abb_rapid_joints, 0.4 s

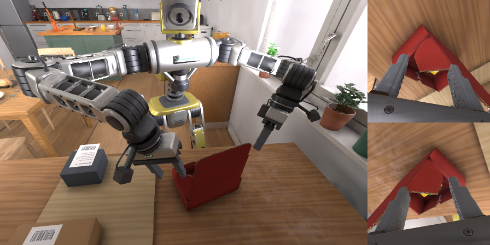R joints 100 54 -99 95 -71 74 -108, 482 -209 211, 6 33 -94, -53 -78 -31, 54. L joints 79 35 -70 94 90 -86 89, 483 85 210, 5 -34 -94, 52 -79 32, 54. Torso joints 406. Base. Camera 738 -285 564, -74 32 -59, 39 92 1
T_ROB_R: MoveAbsJ [100.1,54.0,-98.7,95.5,-71.4,73.5,-108.0], vmax, fine, tool0;
T_ROB_R: g_MoveTo 53.8;
T_ROB_L: MoveAbsJ [79.2,35.1,-70.0,94.2,90.1,-85.7,89.4], vmax, fine, tool0;
T_ROB_L: g_MoveTo 54.4;
Set_torso [405.9];
Set_base [0.0,0.0,0.0];

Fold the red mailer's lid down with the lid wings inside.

T_ROB_R: MoveAbsJ [97.2,50.3,-99.0,88.6,-67.6,73.3,-100.2], vmax, fine, tool0;
T_ROB_R: g_MoveTo 55.2;
T_ROB_L: MoveAbsJ [77.7,32.0,-70.7,87.1,92.0,-84.9,97.4], vmax, fine, tool0;
Set_base [0.1,0.0,0.0];
